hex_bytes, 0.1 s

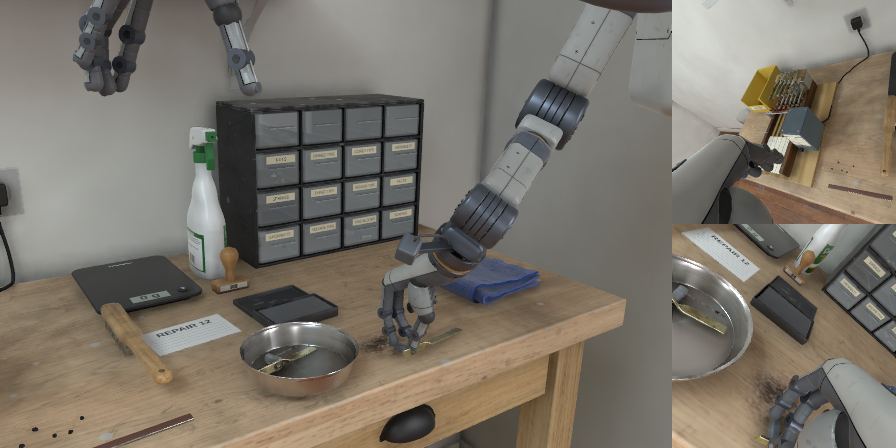R 100 388 766, 0 100 -1, -59 1 80, 2, tips 13 35 122, 24 63 126, 5 42 120, -10 41 57, -21 41 52. L -126 31 517, 0 100 0, 98 0 -21, 96, tips 15 12 123, 21 -106 124, 4 -106 125, -13 -107 122, -28 -104 102. Camera 414, 0 28 96, 100 -1 0

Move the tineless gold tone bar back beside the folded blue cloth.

7F783D7A0800800800FFF8008008008008008008008008007F48097FB7FC80D7F6800800800800800800000800800800800800800800800800800800800800800800
